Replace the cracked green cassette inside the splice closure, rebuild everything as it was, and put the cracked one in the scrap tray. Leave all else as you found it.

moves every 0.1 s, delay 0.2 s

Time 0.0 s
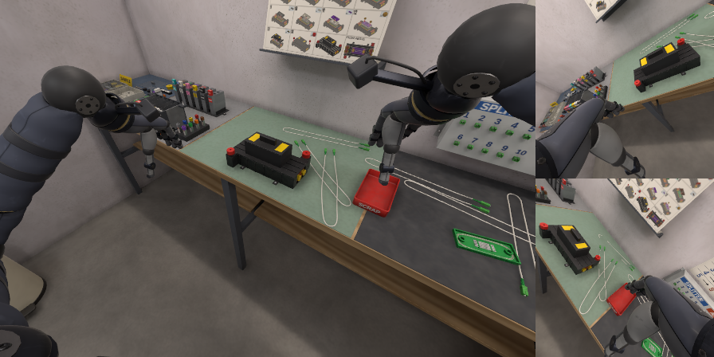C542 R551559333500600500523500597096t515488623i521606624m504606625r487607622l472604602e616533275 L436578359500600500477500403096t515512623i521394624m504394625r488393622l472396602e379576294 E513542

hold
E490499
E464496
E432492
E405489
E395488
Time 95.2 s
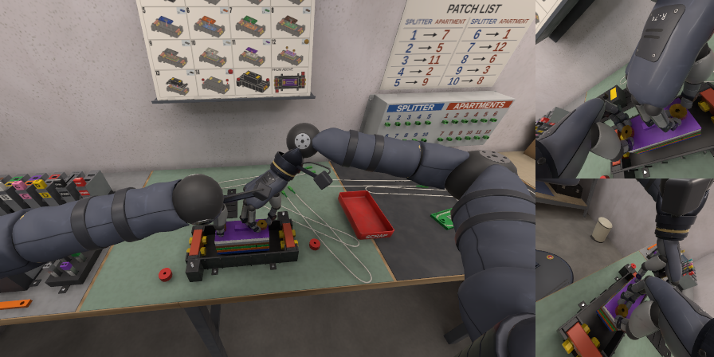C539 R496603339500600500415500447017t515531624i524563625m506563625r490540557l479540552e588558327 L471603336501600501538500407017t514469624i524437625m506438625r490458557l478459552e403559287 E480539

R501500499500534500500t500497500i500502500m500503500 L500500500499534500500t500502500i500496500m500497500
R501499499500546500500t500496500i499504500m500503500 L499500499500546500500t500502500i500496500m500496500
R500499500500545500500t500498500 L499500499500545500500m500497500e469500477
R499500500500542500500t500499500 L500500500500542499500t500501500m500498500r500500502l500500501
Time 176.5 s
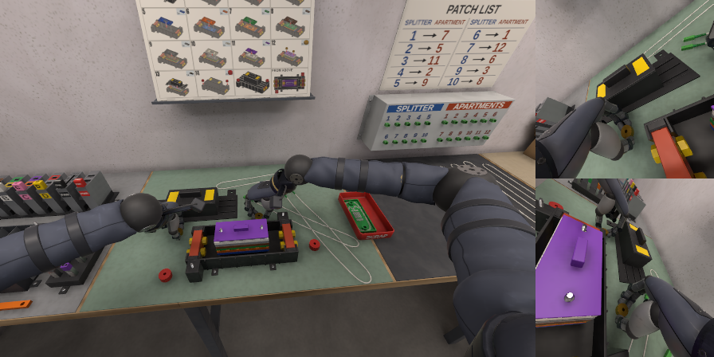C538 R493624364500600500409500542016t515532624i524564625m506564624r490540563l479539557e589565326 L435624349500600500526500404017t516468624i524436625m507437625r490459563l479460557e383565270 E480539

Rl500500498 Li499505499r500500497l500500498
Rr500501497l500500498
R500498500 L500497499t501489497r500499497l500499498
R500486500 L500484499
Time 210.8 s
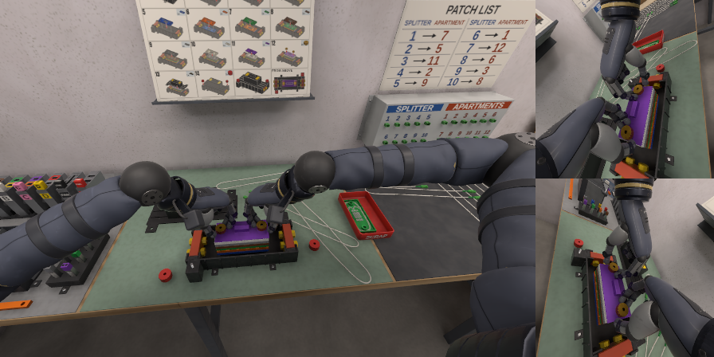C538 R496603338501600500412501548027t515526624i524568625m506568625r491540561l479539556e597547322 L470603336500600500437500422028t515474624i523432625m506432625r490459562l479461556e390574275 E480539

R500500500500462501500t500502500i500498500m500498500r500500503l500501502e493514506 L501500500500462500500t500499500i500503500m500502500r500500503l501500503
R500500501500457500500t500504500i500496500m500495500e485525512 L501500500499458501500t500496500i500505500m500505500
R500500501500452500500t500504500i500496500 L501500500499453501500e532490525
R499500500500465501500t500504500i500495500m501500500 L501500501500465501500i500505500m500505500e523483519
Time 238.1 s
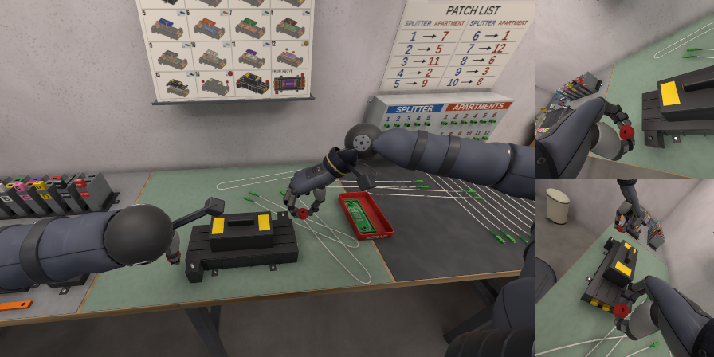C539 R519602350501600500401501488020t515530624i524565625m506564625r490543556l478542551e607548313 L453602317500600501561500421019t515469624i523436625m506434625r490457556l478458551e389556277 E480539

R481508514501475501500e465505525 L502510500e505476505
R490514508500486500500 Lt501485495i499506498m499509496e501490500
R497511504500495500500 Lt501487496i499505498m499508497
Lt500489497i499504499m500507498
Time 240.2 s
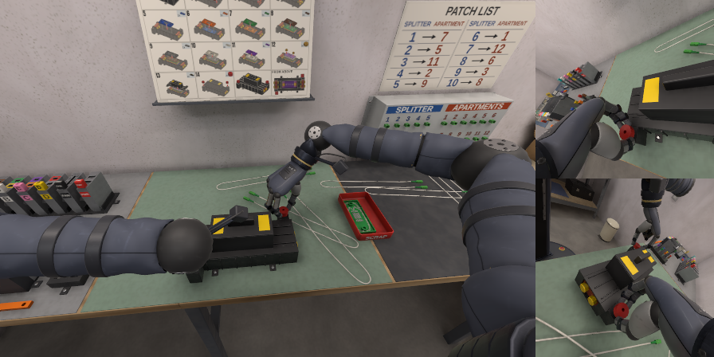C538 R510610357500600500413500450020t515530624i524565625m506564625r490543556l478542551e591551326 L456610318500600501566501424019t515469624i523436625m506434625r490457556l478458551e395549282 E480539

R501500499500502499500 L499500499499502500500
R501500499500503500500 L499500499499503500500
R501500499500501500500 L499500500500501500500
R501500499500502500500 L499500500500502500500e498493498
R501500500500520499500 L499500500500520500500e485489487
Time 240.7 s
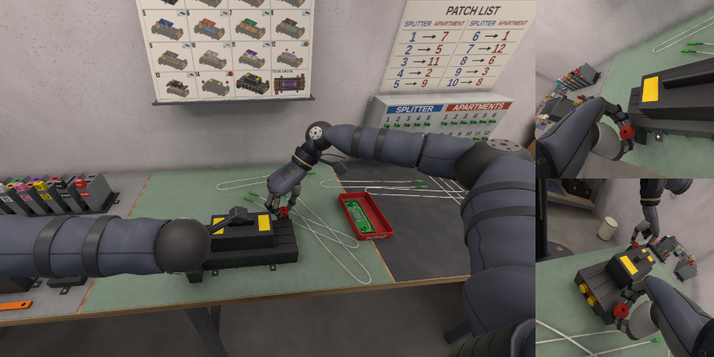C538 R510610357500600500412500452020t514530624i524565625m506564625r490543556l478542551e592551325 L456610318500600500564500423019t516469624i524436625m506434625r490457556l478458551e395549282 E480539

R501500500500540499500 L499500499500540500500
R501500499500545500500e526488481 L499500499500545499500e465495466
R501500499500541501500 L499500500500541499500
R501501500500538500500 L499500500500538500500
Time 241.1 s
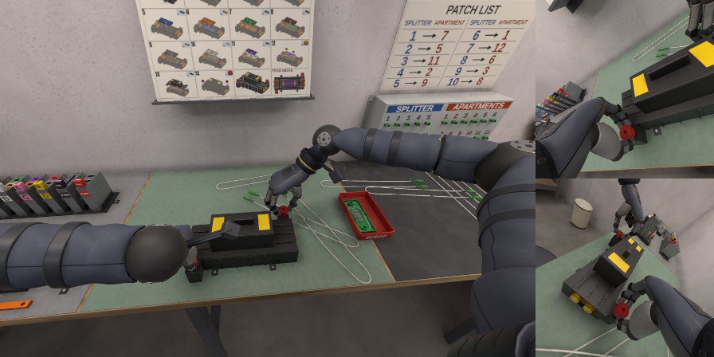C538 R510610357501600500401501489020t513530624i524565625m506565625r490543556l478542551e598550322 L456610318500600500530500405019t516469624i524436625m506435625r490457556l478458551e388545276 E480539

R501500500500536500500 L499500500501536500500e478498472
R500500499500534500500 L499500500501534500500
R500501499500533500500e502505499 L499500500500534500500
R500500500500533500500 L499500501500534499500
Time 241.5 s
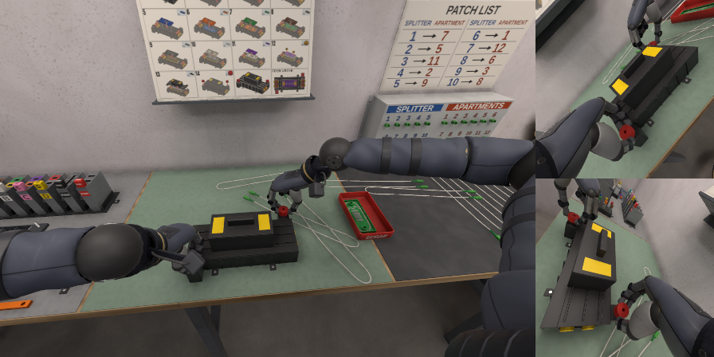C538 R510609357500600500413501549020t513530624i524565625m506565625r490543556l478542551e604544316 L456609317500600500469500405019t516469624i524436625m506435625r490457556l478458551e376544262 E480539

R500500500500533500500t503515496i498493498m500489496 L499500501500533499500
R500500500501533500500 L499500501500533500500
R500500500501533500500 L499500501500533500500
R500500500500534500500 L500500502500533499500t499483495e499521503
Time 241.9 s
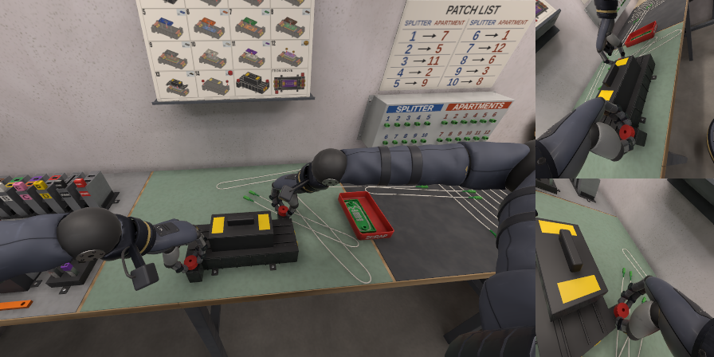C538 R510609357500600500441500581020t514530624i524565625m506565625r490543556l478542551e603546317 L456609317500600500432499427019t516469624i524436625m506435625r490457556l478458551e374542258 E480539

R499500500500534500500 L501500502501534499500e499537505
R499500500500537499500 L500500502500538500500
R499500500499545500500 L500500502500546500500e515538522
R499500501499542500500t501509498i499496499m500495498 L501500501500543499500t499490497i499504499m500505498
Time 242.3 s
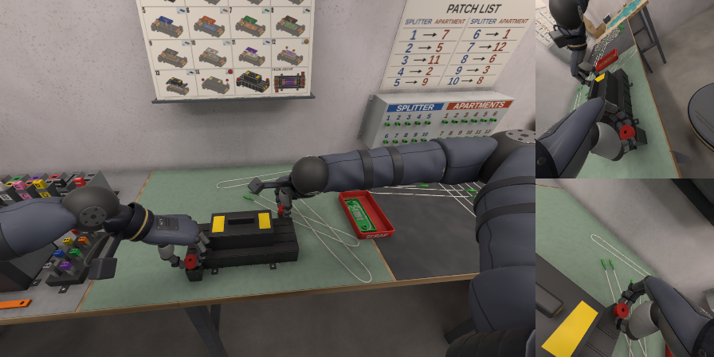C538 R510608357500600500489500599020t515529624i523565625m506564625r490543556l478542551e595546324 L456609318500600500405500469019t517469624i524436625m506435625r490457556l478458551e374549259 E480539

R499499500500524499500t500501500i500499500m500499500 L501499501500525499500t500499500i500501500m500501500
R500499500500498500500t500499500i500502500m500502500 L501499501500499500500t500501500i500499500m500499500
R501500500500471500500t501498500i500503500m500502500 L501499500500471501500t499503500i500497500m500497500
R501500500500456500500t501497500i500504500m500504500e540499480 L501500500500456501500t499503500i500496500m500496500e482481477
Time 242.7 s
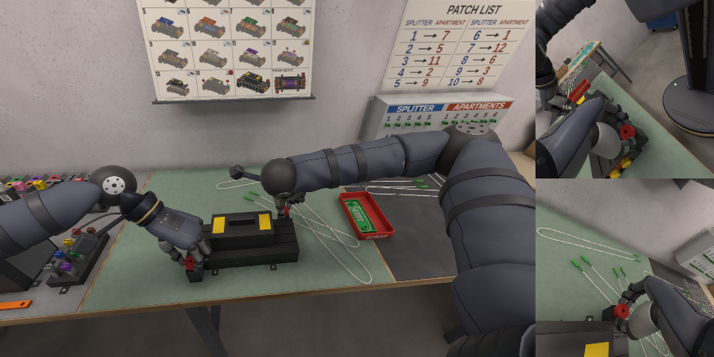C539 R510609356500600500534500594022t514528624i523565625m506565625r490543556l478542551e581546330 L456609318500600500401500515021t518471624i524436625m506435625r490457556l478458551e380560266 E480539

R501500500500456500500i500503500 L501500499500457499500t500503500
R501499500500460500500t500497500m500503500r500499502l500499501 L500499499501461499500i500498500m500498500
R501500500500462501500r500498506l501498505 L500500499500463500500t500502500r500501501l500501501
R501500500500463501500i500501500r500499505l500499504e522497483 L500500500499463500500r500501502e497502497
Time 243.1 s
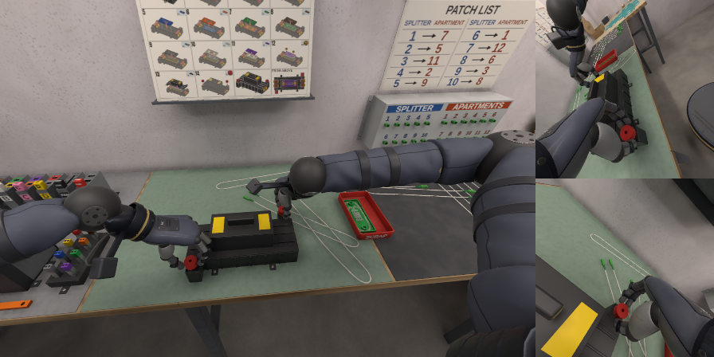C538 R510609357501600500469500595029t514525624i523569625m506569625r490543556l478541551e597547322 L456609318500600500413500451028t517474624i524432625m507431625r490457556l478458551e373553257 E480539

R501501501499463500500m500501500r500499503l501499503 L499500503500462500500e501519501
R500500502499464500500r500500502l500500502 L500501503500463500500m499499500r500501502l501500501
R500500501500465501500t501500500 L500500502500464500500t499501500r500500503l500500501
R501499500500465501500r500500502l500500502 L501498500500464500500i500499500r500501504l501502505
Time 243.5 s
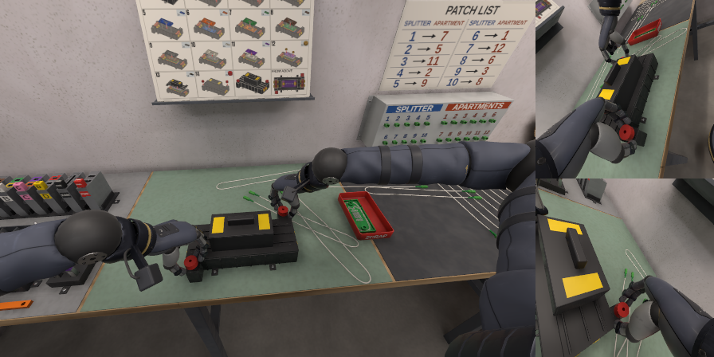C538 R510610357501600499427501569031t514524624i523570625m506570625r490541561l478540555e603546317 L456610317500600500445500416030t516476624i524431625m507430625r490458557l478459552e372555256 E480539

R501500500500465501500r500500502 L501499499500464500500l501502505
R499500501500464501500l500500502e493511507 L500500500500464500500l500500503
R499500501500463500500t500501500i501501500r500499503l501499503e489520511 L500501501500463500500t499499500m500501500r500501505l500500504
R500500500500458500500t500505500i501497500m500496500 L501501501499459500500t499495500i500504500m500505500
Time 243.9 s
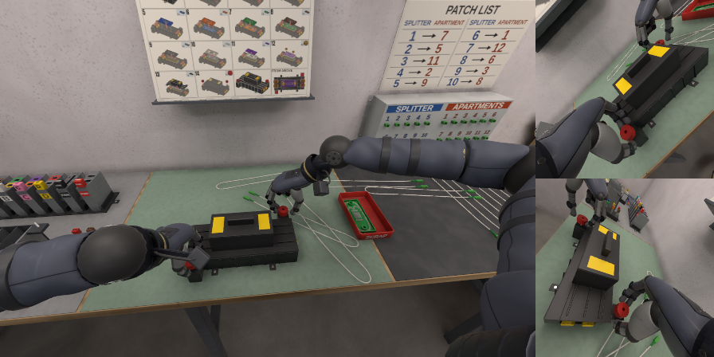C538 R510609357500600500401500516031t515524624i523570625m506570625r490541564l478540557e603549318 L456609318501600501503500400031t516476624i524430625m506430625r490459562l478461557e379559267 E480539

R500501500500452500500 L501501500499452500500e538492538
R500500500500461501500t500505500m500496500 L501500500499461501500t500495500m500505500e533484531
R500499500500480501500t500504500i500496500m501501500 L500499500499480501500t500496500i500504500m501500500
R500499499501507500500 L499500499499507501500t501500500i500501501m500501500
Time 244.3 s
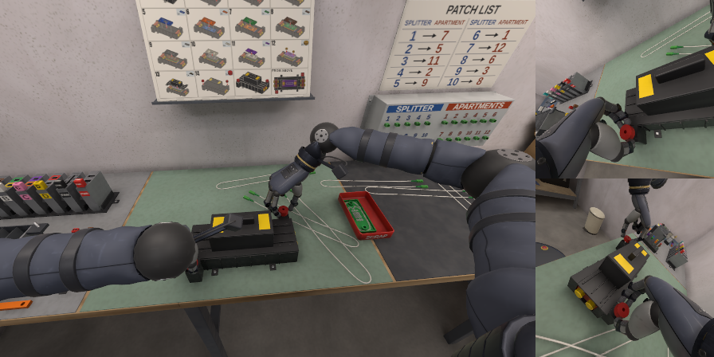C539 R510609357500600500410500456024t515528624i524567625m506567625r490540566l479539560e593555324 L456609318501600501561500420024t515472625i524434625m506434626r490460566l478461560e392557280 E480539

R500500498501534499500t500501500i499500500m500499500 L499500498500534500500t501493498i499502499m500504498r500500499l501500499e473490477
R500499499500546499500t501508498i499498500m500495499r500500499l500501498 L499500498500546500500t501486496i499504498m499508497r500500497l501500497
R500499500500544500500t501514495i498495498m499491497r500500497l501500497 L499500499500545500500t500481494i499507497m500509496
R500500500500541501500t501515495i499493498m500490497l501500497 L499500500500541500500t499484495r500500497
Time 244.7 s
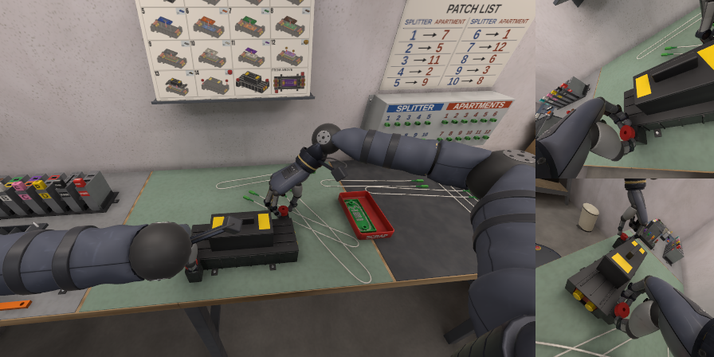C538 R510609357501600500402501483023t515530625i524567625m506569626r490540566l479539560e597555322 L456609318500600500537500407022t517471624i524435625m506434625r490460566l479461559e388556277 E480539

R500500500500539501500t500510497i499495499m500493498r500500497l501500497 L499499500500539500500t499484495i499508498m500510497r500500497l501500498e477495471
R500500500500537500500t500509497r500500497 L499499500501538500500l501500498
R500500500500537499500l500500497 L499500500500538499500r500500497l501500498
R500500500500538499500r500500497 L498500500500538499500r500500497l500500498e490493483
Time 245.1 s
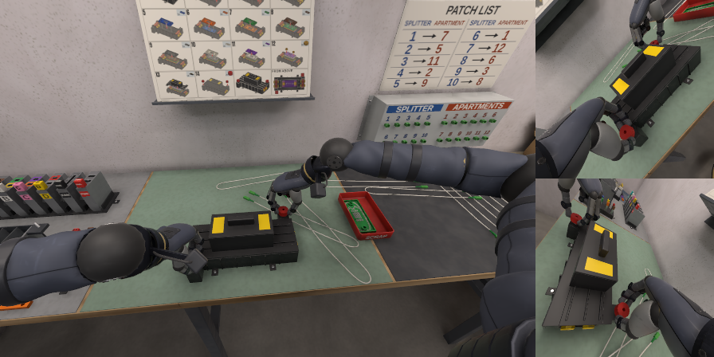C538 R510610357500600500412500548020t515532624i524566625m507567626r491540562l479539556e605551316 L456610317499600500470500405019t517469624i524436625m506435625r490460561l479461556e375554261 E480539

R500499501500538500500t501510497i499495498l500500498 L498500501500538499500
R500499501501537500500t501512496i499494498m499492497r500500497l500501498 L499499501500537499500t499484495i499507498r500499497l500500498
R500500501501537500500t500510497i499495498m499493497r499501498 L499499502501537499500
R500499501500537500500 L500499502501537499500e505518508
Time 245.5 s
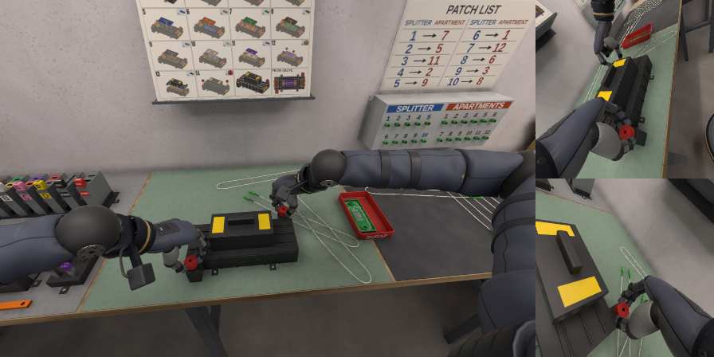C538 R510609356500600499445501584020t516531624i524566625m507567626r491540559l479539554e603551317 L456609317500600499428499430019t516469624i524436625m506435625r490460559l479460554e372551257 E480539

R500499501500539500500m500494498r499501499l500501499 L500499502500539500500r499499499l500499499e509526514
R500499501500545500500i499496499r500501499 L500500502500545500500
R500499501500545500500t500507498i499497500m500496499 L500499502500545499500t499488497i499504499m500507498r500499499
R500499501500529499500t500502500i500499500m500499500e474499513 L501499502500529499500t500497499i500501500m500502499r501500500l500501500
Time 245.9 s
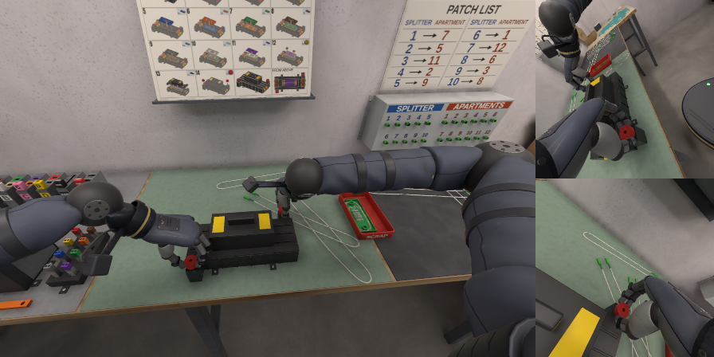C538 R510609357500600500501500600020t516531624i524566625m506566625r490541557l479540552e593552325 L456609318499600500402499481019t517469624i524436625m506435626r490459557l479460552e374557260 E480539

R501499501500512499500t501500500i500501500m500501500r500499501l500499501 L501499501500512499500t500501500i500499500m500499500
Rt501499500i500503500m500503500 L501499501500504500500t499502500i500498500m500497500
Rt501498500i500504500m500504500 Lt499503500i500497500m500496500
Rm500502500 Lt499503500i500496500m500496500
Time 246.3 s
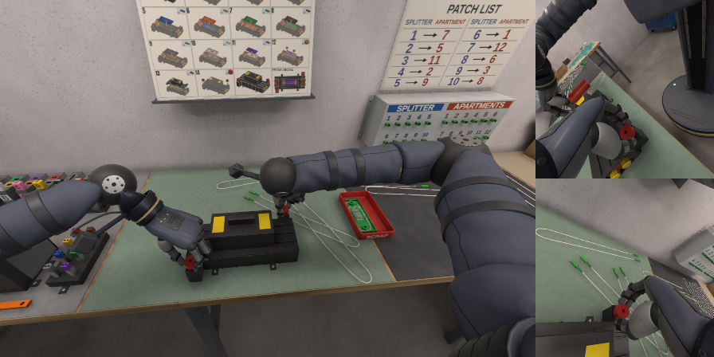C538 R510609357500600500536500593023t515528624i524566625m506567625r490540557l478540552e581552331 L455609318500600500401500517022t518471624i524435625m506434626r491459557l478460552e380561267 E480539

Ri500501500 Li500498500
Ri500499500
R500500499500495500500 L500500499500495500500t499502500r499501502l500500503
R501500499500476500500 L500500499500476500500i500499500r499501506l501500503
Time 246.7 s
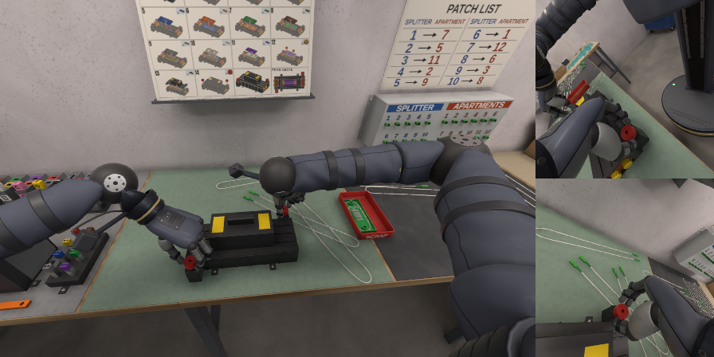C538 R510609357500600500536500593028t516527624i524569625m506570625r490540558l478540553e581552331 L456609318500600500402500518029t517475624i524431625m507430626r491459557l478461552e380561267 E480539

R501500499500459500500 L500500499500459500500t498502500
R501500499500456500500t500499500r500500501l501500501e540498478 L500499499501456500500l501500504e483485476
R501500499500459501500 L501499499501459500500r500500502
R501500500500460501500t499498500i500501500r500500502l500500502 L501500499500461499500i500499501r500500502l500500504
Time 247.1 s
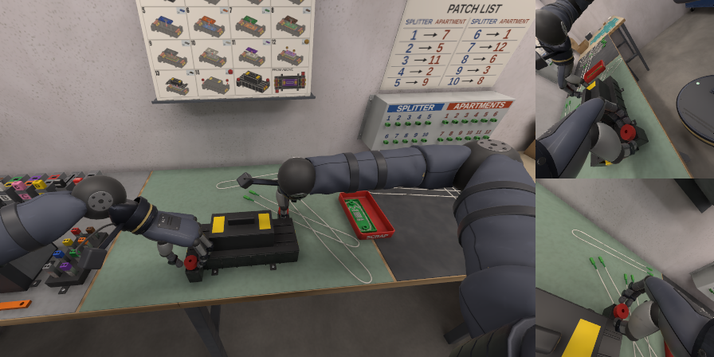C538 R510609357501600500496500600027t516526624i524568625m506570625r490540558l478540553e590552327 L456609318500600500403500476031t516476624i524431625m506430626r490460562l479461555e376560262 E480539

R500500501500460501500m500501500r500500502e524498482 L501501499499461499500r500500502l500500502e496508493
R500500501500460500500i500501500l500500502 L498500502500460500500r500500502e501528498
R500500501499461500500r500500502 L497500505500460500500e506531505
R500500502499463501500t500499500r500500502l501499503 L499501503499462500500r500500501e511521513
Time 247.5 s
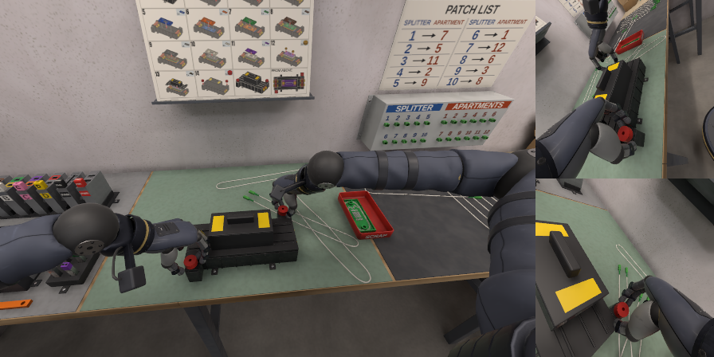C538 R510609357501600500440500580030t515525624i524569625m506570625r490540560l478540555e602552319 L456609317500600500432500427032t515477624i524430626m507430626r490460565l479461559e372557256 E480539

R501499501500464501500r500500502 L501500501499462500500
R501499501501463501500r500500502l501499502 L501500500500462500500
R500500501500462501500i500501500r500500502l500500502 L501500500500462501500e521503529
R499500501500460500500t500505500i500496500m500495500r500500503e485515512 L500501500499459501500t500495500i500507500m500506500e526498534
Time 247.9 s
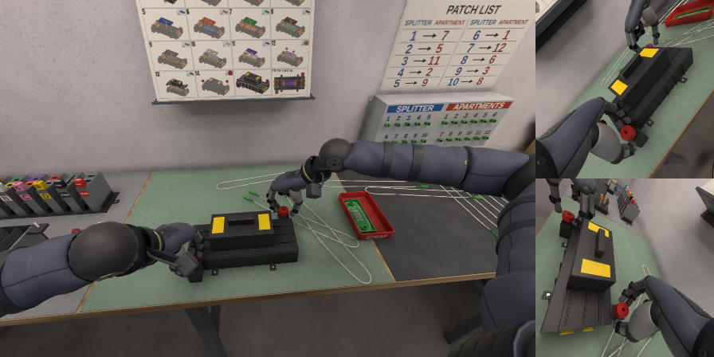C538 R510609357501600500404501529031t515524624i524570625m506571625r490540563l479539558e604552317 L456609318501600501490501400032t515477624i524430626m506430626r490460566l479461559e377568263 E480539

R499500500500454500500 L500501500499454501500e534497538
R500501499500459500500m500495500l500500501 L501500500499460501500t500495500i500507500m500506500e531498532
R500499500500477501500t500504500i500501500m500495500 L500500500499477501500t500495500i499503499m500501499
R500500499500501500500t500503499i500498499m500498499 L499500498499501501500t501495499i499504499m500504498
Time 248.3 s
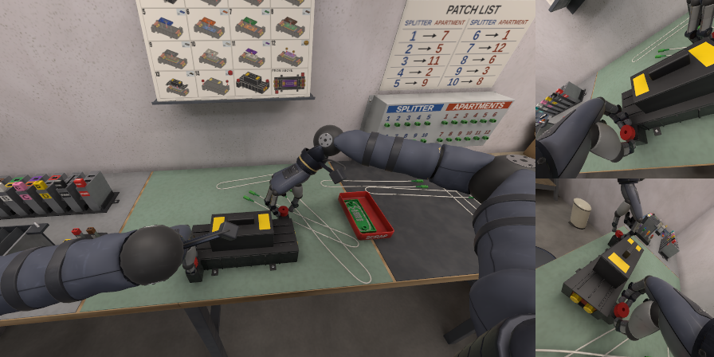C539 R510609357500600500404500473024t515528624i524567625m506567626r490540566l479539559e598556321 L456609318501600501544500410024t515473624i524435626m507433626r490460566l479461559e387567273 E480539

R501500498500528499500t500509498i499495499m500496498r500501498l501501498 L500500498500528501500t502488497i499506498m499506498r500499498l500500498
R501499498500543499500t501515495i499491498m500493496r500500497 L499500498500542500500t502483495i499510497m499509497r500500497l501500497
R500499498501544500500t503515495m500492497l501501497 L499499498500544500500t501482494i498511496e469491466
R500499499501541501500t504515495i499490498m500490497r500500497l501500497 L499500499500542500500t500484495m500508497r500500497l501499497
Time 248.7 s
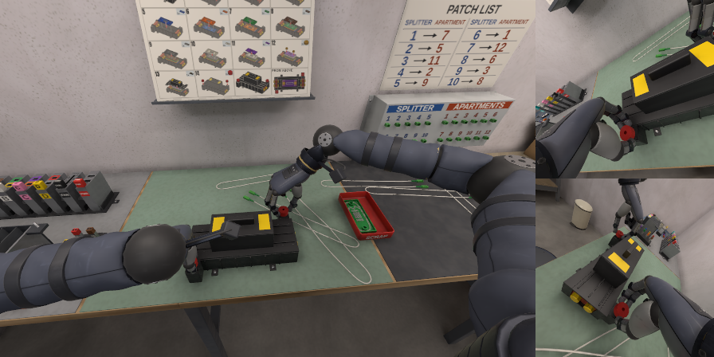C538 R511610357501600499400501497020t514531624i524567625m506565625r490540564l479540558e601556319 L456609318500600500522500403020t517471624i524436626m506435625r490459564l479461558e383565270 E480539

R500499499501539501500r500500497 L499500500500540500500t499484495r500500497
R499499499500538500500r500500497l500500498 L499499500500538500500l500500498
R499499499500538500500r500500497l500500498 L499499500500538499500t498484495r500500497l500500498e488491482
R499499499501540500500 L499499500500540499500
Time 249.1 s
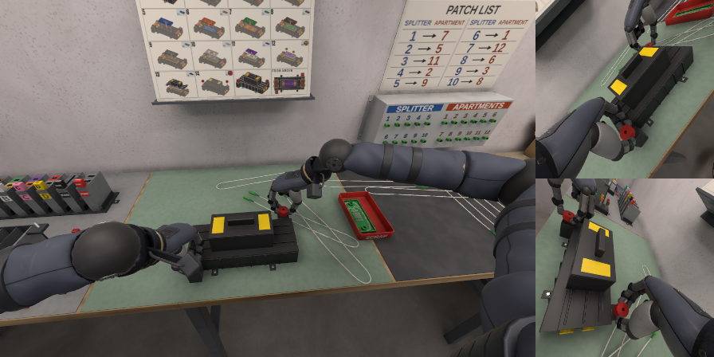C538 R510610357501600500412501548019t514532624i524566625m506564625r491540561l479540555e605554316 L456610318500600500470499405019t517470624i524436625m506436625r490460561l479460555e376563261 E480539

R499499499501541500500t504516495r500501497l500501498 L499499500501541499500i499510497r500499497l500499498
R499499499500541500500 L499499501501541499500
R499499499500541500500 L499499501500541500500
R499499500500542500500m499492497r499501499l500501498e467500522 L500499501500542500500r499499499l500499499e511511516
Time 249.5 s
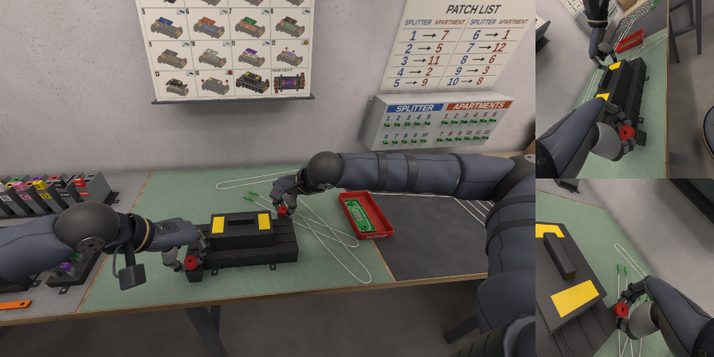C538 R510609357500600500455500589019t515531624i524566625m506564625r491540558l479540553e602554318 L456609317500600500421500438019t516470624i524437625m506435625r490459558l479460553e372560256 E480539

R499499500500545499500 L500499501500546499500
R498499500500544499500t502512497i499494499m500495498l500500499 L500499501500545499500t499489496i498507498m500506498r500499499
R499499501500529499500t500504499i500498499m501499499r501500500l500500501 L500499501500530499500t500497499i500502499m500502499r501500500l500501500
R500499501500507499500t500499500i500501500m501501500 L500499501500508500500t500501500i500499500m500499500l500501501
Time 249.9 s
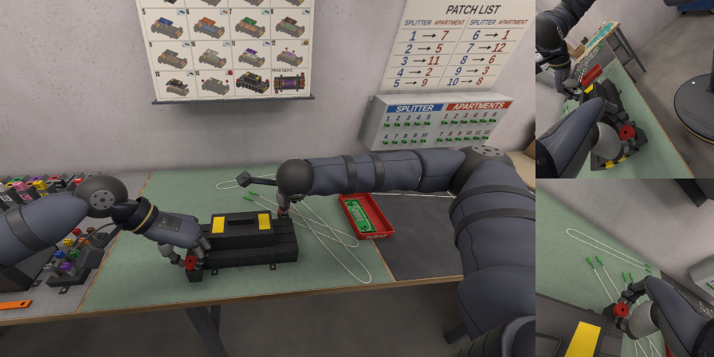C538 R510609357500600500518500598018t515531624i524566625m506563625r490541557l478541551e589555327 L456609318500600500400500499019t516470624i525437625m506436625r490458557l478458552e376564262 E480539

R500499500500480500500t501499500i500503500m500503500l500500501e518495492 L500499501500480501500t500502500i500498500m500497500r500501501
R500500500500460500500t501498499i500505500m500504500 L500500500500459501500t499503500i500497500m500496500
R501500499500454500500t501497500i500505500m500505500 L500500499500454500500t499504500i500495500m500495500
R501500499500455500500i500503500 L501499499500456499500i499495500r500501503l500500502
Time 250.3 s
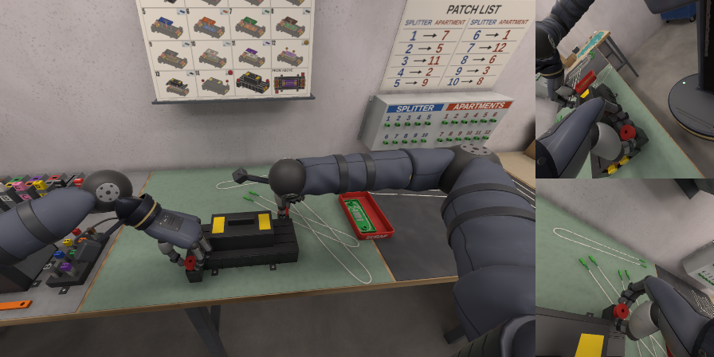C538 R510609357500600500514500599023t515528624i524567625m506565625r491541557l478541552e586555329 L455610318499600500400499494024t516473624i525434626m506434625r491459557l478459552e378565264 E480539

R501500500500457500500t500498500i500501500m500503500r500499501l501499501e530496479 L501499500500458499500i499497500r500501506l500500503
R500501500499458500500t500498500r499499502l501499503 L501500500500459500500l501501503e498511494
R500500501499459501500r499499506l500500503 L498500504500458500500r500500504l500500502
R500501502499460501500r499500504l500499503 L499501504499459499500l500500502
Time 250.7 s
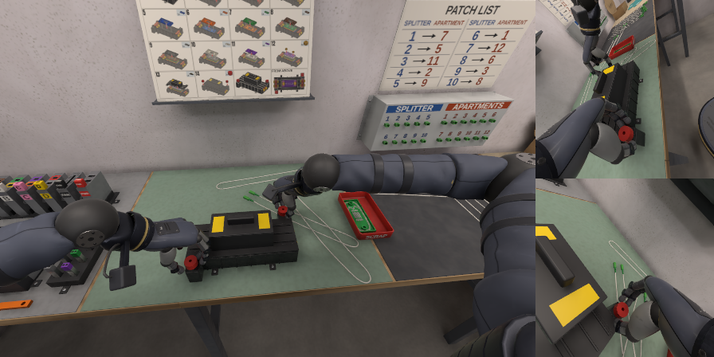C538 R510609357501600500443501582031t515525624i524571625m506570625r491540558l479540553e602554319 L456609317500600501429500429032t516476624i524430625m507430626r490460563l478460555e372564256 E480539

R500501502500462501500i499500500r500500503 L501500501500461500500r500500502l500500502
R501499500500463501500r500500502l500500502 L501500499500462501500
R501499500500462501500r500500502l500500502e494500506 L500500499500462500500m501500500l501501503
R499500501500461501500t500501500i500498500m500498500r500500504l501499503e488506510 L500500500499461500500t499498500i500503500m501503500r500500501
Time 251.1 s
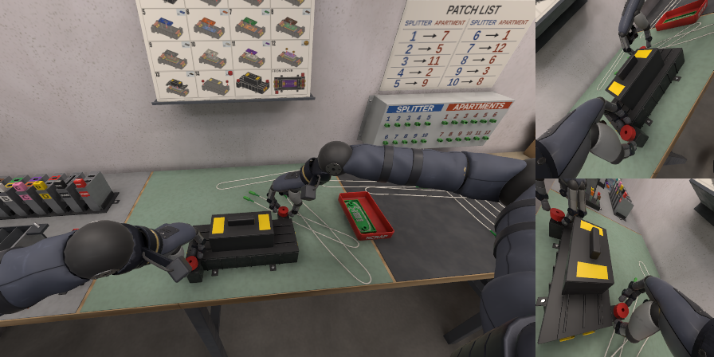C538 R510610357501600500407501537031t515524624i524571625m506570625r490540563l478540556e605554316 L456610318500600500481500402032t516476624i524430625m506429625r490460565l478460557e376568261 E480539

R499500501500457500500t500504500i500496500m500495500r500500503 L501501501499457500500t499495500i500505500m500505500e530505535
R500501500500454500500i500496500 L501501501499454501500i500505500m500505500e535491539
R500499500500466501500i500496500m500495500 L500500500499466501500t500496500i500505500m500505500e525485528
R500500499500485500500t500503500i500495500m500501500 L500500499500485501500t500496500i500504500m500501500
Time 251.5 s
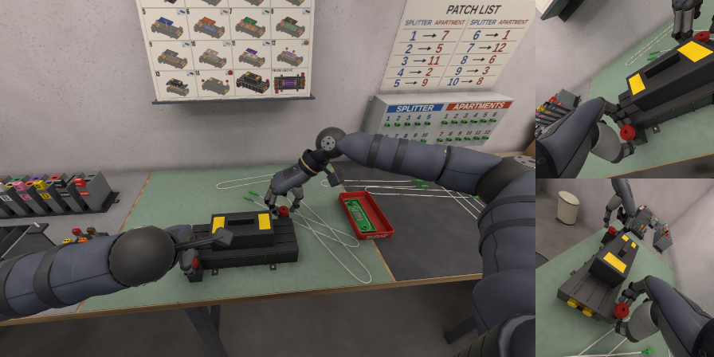C538 R510609357500600500403500475025t515527624i524568625m506567625r490540566l479539559e597556322 L456609318501600500544500410025t515473624i524434625m506433626r490460566l479461560e388568275 E480539

R500500499501512499500t500503500i501500500m500501500 L499500498500512501500t501495498i499502499m500503498r500499499l500500499
R501500499500536499500i500501500 L499500498499537501500t502488496i499505498m499506497r500500497l500500497
R501499498500545500500t501504499i499496499m500496499r500500499 L499500498499545500500t502483494i499508497m499510496e466489466
R500499498501542501500t502510497i498491498m500492497r500500497l500501498 L499499499500543500500t499485495m500509497r500500497l501500497
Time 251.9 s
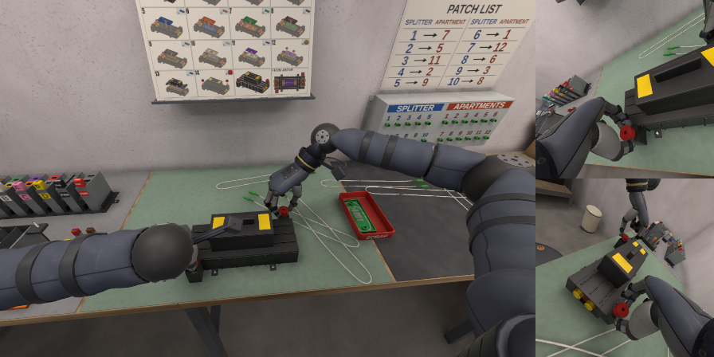C539 R510610357501600500402501478023t515529624i524567626m506567625r490540566l479539559e596557322 L456609318500600500540500409021t516471624i524436625m506434625r490460566l479461559e389566276 E480539

R500499500501540501500t502516495i499489497m499488496l500500497 L499499500500540500500r500500497l501499498
R500499500500539500500r500500497l501500497 L500499500500539500500t498486496l501499498
R500499500500538500500r500500497l501500497 L499499500501539499500r500500497l500500498
R500499500500539500500r500500497 L499499500501539499500i498508498l500500498
